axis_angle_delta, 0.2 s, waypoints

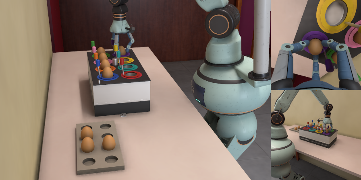R 349 -290 165, -1 0 -100, 100 -1 -1, 39, tips 0 -29 146, 23 13 147, -24 13 146. Base. Camera 589 1263 655, -18 -90 -41, -98 20 -1

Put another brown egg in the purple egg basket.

position: 0.0 0.0 1.8; rotation: -0.20 -0.16 -0.97 0.5; gripper: 5.4; thumb: 0.0 -0.7 0.0; index: 0.7 0.4 0.0; middle: -0.7 0.3 0.0
base: 0.0 0.1 0.0
